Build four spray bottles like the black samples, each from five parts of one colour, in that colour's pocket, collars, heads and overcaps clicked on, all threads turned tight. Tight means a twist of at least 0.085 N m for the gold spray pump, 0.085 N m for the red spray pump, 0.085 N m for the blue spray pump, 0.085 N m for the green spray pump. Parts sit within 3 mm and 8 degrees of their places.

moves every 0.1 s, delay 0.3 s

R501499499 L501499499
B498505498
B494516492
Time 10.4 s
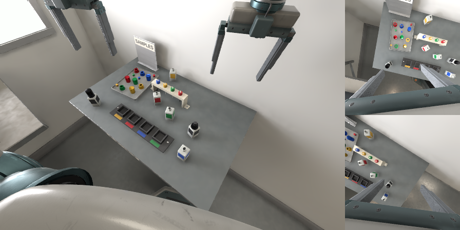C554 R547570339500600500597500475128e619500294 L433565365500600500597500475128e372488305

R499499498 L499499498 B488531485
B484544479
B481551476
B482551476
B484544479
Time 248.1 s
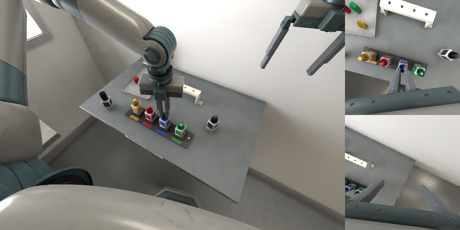C554 R590570346500600500597500475128e640510277 L490610330500600500599500488012e414509347

hold
L499499499
hold
hold
L500494500e499495498
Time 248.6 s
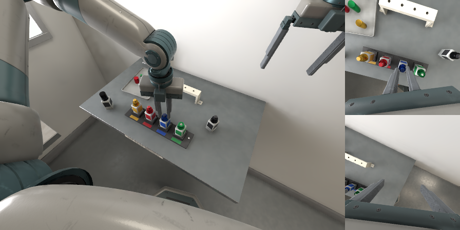C554 R590570346500600500597500475128e640510277 L490612330500600500599500488024e415510347

L499487501
L496480506
L492478514500501500500
L486482530500503500500
L480490544500505500503
L474498556500505500500
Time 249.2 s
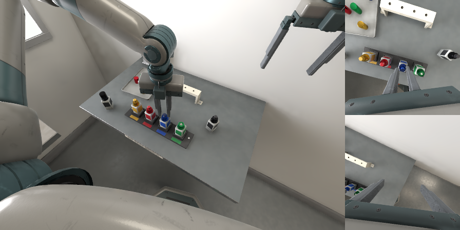C554 R590570346500600500597500475128e640510277 L490609330500600500599500488024e414508346

L472505561500506500500e471518496
L471509563501506500500
L471511563501507500500
L471511563501507500500
L471512563501508500500
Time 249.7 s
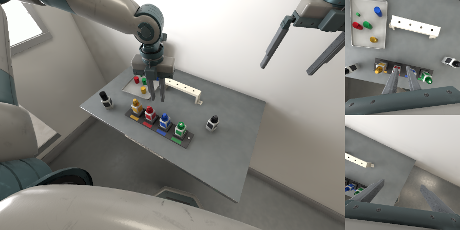C554 R590570346500600500597500475128e640510277 L483605348500600499598500482027e402511343

L471511564501508500500e496517504
L471512564501508501500
L471511564502507501500
L472512563502507501500
L472511563502507500500
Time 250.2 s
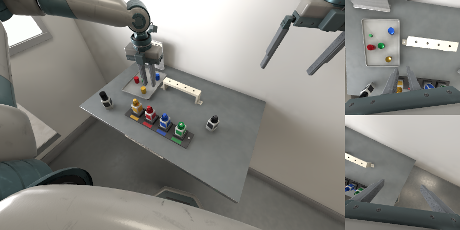C554 R590570346500600500597500475128e640510277 L471610374501600499596499472027e395520343

L472512563501506500500e516519512
L474514559501506500500
L477515553
L483517539502504501500
L489517526
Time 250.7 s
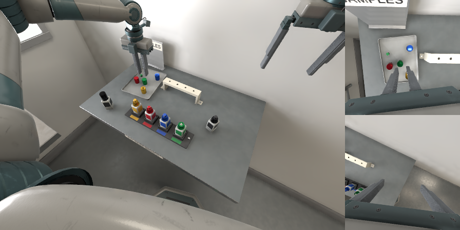C554 R590570346500600500597500475128e640510277 L460615400501600499593499462027e397527346

L495514514502502500500
L499511506
hold
hold
hold
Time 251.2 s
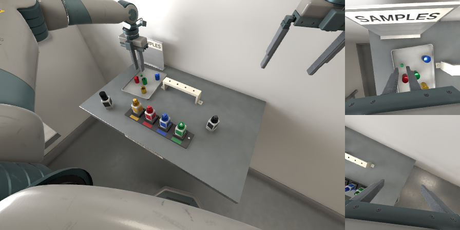C554 R590570345500600500597500475128e640509277 L453622416500600499591500458027e402534350

hold
L500499499
hold
hold
hold
hold
hold
L501499499
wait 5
L500502499
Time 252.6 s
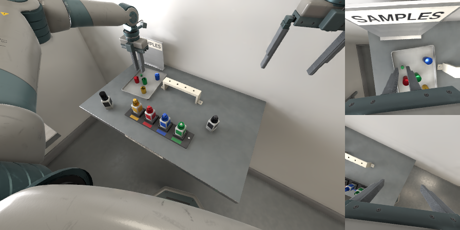C554 R590570345500600500597500475128e640509277 L453623417501600500591500457027e403535350

L500506499
L500513499
L500517499
L500518498e506510504
L500515498e507507504
L500510498
L500506499
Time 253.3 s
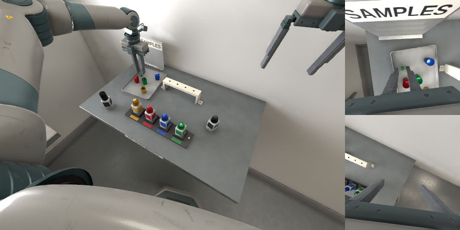C554 R590570345500600500597500475128e640509277 L453628417501600500590500457027e403537350

L499503499
hold
hold
L500499499500500501473
hold
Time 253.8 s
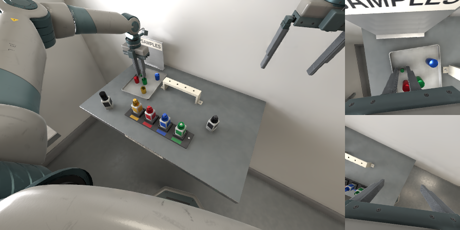C554 R590570345500600500597500475128e640509277 L453632417501600500591500457027e404538351

hold
L500499499500500500500
L500498499
L500493498
L500485497
L503472492
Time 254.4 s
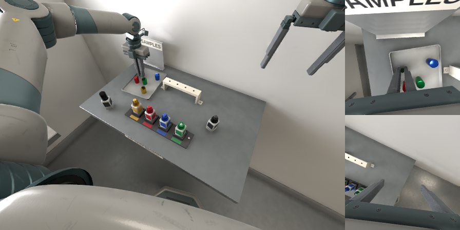C554 R590570345500600500597500475128e640509277 L453632417500600500591500457012e404538351

L508462485
L516459471
L523462458e491473491
L530470446e492474491
L533478440e494477492
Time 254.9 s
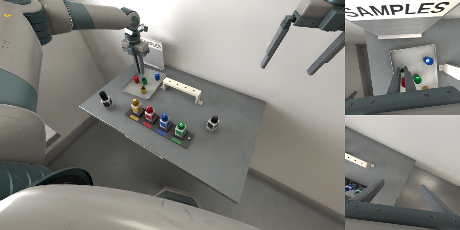C554 R590570345500600500597500475128e640509277 L454625415500600500591500457012e402535350

L534484436e498480494
L535488436
L535489436
L536489436
L535489435
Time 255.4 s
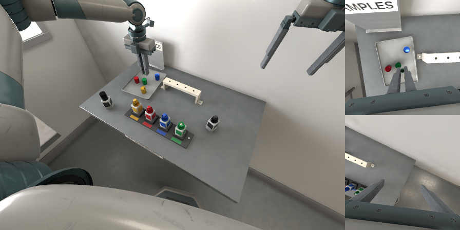C554 R590570345500600500597500475128e640510277 L465613395500600501591501458012e398524346

L535489435e518483502
L535489435
L536489435
L536489435
L536489435
